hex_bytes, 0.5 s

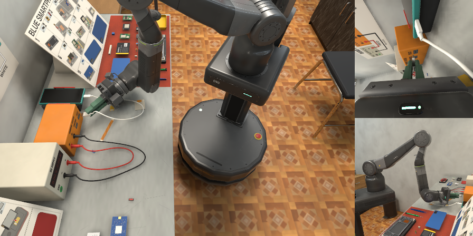R -294 692 480, -70 18 -69, 19 98 6, 7. Base. Camera 751, 2 83 55, 100 -2 0

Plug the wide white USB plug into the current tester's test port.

88C84E8A8800800800FFF800800800
